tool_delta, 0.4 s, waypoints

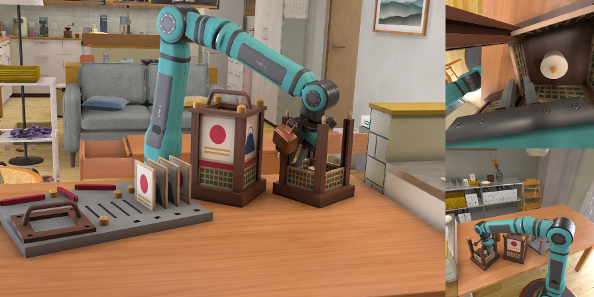R 229 423 1618, -23 93 28, 66 37 -65, 18. Camera 519, 1 24 97, 100 -3 0

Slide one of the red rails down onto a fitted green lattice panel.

R500496491500500500500
